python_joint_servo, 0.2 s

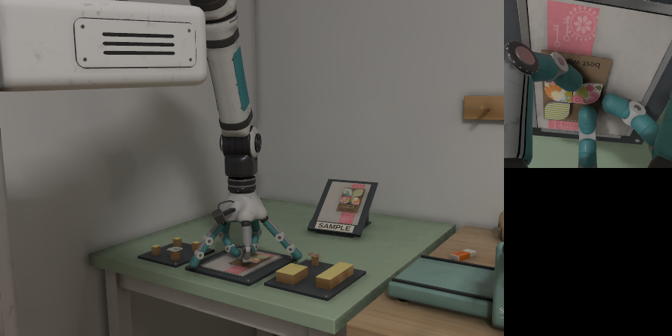R joints -35 78 76 0 25 -26, 523 327 15, 0 0 -100, 49 87 0, 28, tips 0 -22 133, 108 -35 133, 13 18 133, -13 17 133, -110 -36 132. Torso joints 863. Base. Camera -152 -584 404, 60 78 -17, 79 -61 -2
arm.servo_j([-0.614, 1.360, 1.333, 0.001, 0.444, -0.445])
arm.gripper.move(0.028)
arm.move_thumb(0.000, -0.022, 0.133)
arm.move_index(0.108, -0.035, 0.133)
arm.move_middle(0.013, 0.018, 0.133)
arm.move_ring(-0.013, 0.017, 0.133)
arm.move_little(-0.110, -0.036, 0.132)
torso.move(0.863)
base.move(0.000, 0.000, 0.000)

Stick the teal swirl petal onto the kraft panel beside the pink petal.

arm.servo_j([-0.617, 1.317, 1.370, 0.001, 0.451, -0.441])
arm.gripper.move(0.033)
arm.move_thumb(0.000, -0.025, 0.133)
arm.move_index(0.112, -0.036, 0.130)
arm.move_middle(0.015, 0.019, 0.133)
arm.move_ring(-0.014, 0.020, 0.133)
arm.move_little(-0.112, -0.036, 0.130)
